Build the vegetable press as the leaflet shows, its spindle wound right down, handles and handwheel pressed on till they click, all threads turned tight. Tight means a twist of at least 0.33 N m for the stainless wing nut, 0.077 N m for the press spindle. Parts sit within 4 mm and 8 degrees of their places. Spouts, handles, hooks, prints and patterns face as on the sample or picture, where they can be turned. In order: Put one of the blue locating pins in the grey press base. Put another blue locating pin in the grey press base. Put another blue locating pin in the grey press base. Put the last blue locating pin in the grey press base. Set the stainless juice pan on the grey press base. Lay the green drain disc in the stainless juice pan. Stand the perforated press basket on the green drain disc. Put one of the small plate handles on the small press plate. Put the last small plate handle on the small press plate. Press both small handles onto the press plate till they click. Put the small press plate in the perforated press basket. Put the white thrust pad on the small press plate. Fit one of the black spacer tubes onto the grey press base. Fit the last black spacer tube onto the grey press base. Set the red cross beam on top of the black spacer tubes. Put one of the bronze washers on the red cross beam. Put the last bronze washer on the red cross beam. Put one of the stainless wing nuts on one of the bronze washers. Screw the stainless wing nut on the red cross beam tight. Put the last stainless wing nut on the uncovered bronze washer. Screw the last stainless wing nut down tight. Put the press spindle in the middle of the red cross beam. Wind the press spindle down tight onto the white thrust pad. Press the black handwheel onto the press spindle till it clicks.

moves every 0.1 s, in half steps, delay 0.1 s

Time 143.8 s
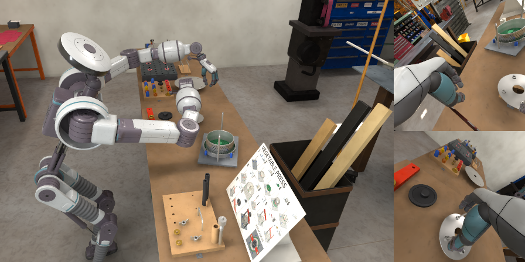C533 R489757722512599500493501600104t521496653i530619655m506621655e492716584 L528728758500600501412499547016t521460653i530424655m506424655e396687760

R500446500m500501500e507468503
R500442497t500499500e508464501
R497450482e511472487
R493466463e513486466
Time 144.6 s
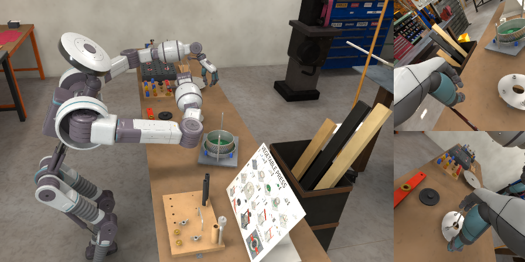C533 R486742706513599501492501600107t521494653i530621655m506621655e497709572 L528728758500600500412500547016t521460653i530424655m506424655e396687760

R481502386498496501500e508510394
R480506389498496501500e502510396
R482506388498496501500e497508392
R485504386497496502500e491506391
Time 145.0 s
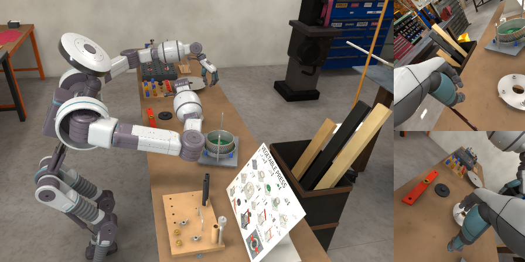C533 R482742683513599501489500599107t521494653i530621655m506621655e499711549 L528728758500600500412499547016t521460653i530424655m506424655e396687760

R490504385498496504500e486504390
R492504385500496503500
R495506386498496501500
R498506386498496501500
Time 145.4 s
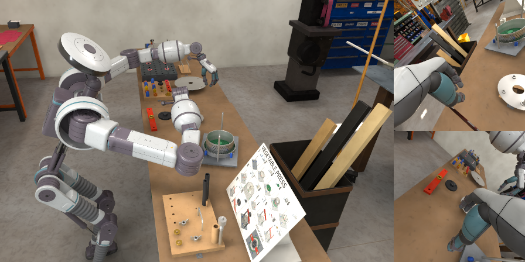C533 R480743658513599502486500599107t521494653i530621655m506621655e497713526 L528728758500600501412499547016t521460653i530424655m506424655e396687760

R501504387498496501500
R502506386498496501500e456488382
R507504385498496501500e450482384
R507506385498496501500e441484385
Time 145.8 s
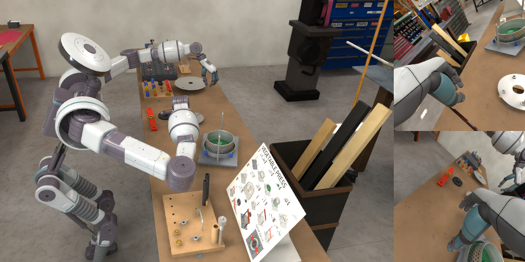C533 R481744635513599502483500599107t521494653i530621655m506621655e489712501 L528728758500600500412500547016t521460653i530424655m506424655e396687760

R509506385500496503500e434484390
R512504386498496501500e429480393
R512504386498496501500e424478400
R513504388498496501500e419474403
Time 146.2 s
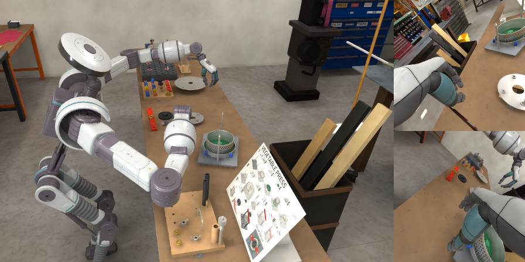C533 R483745611513599503480500598107t521494653i530621655m506621655e476709477 L528728758500600501412499547016t521460653i530424655m506424655e396687760

R515506386498496501500e415470408
R517504385498496501500
R518504387500496503500
R521504387498496501500
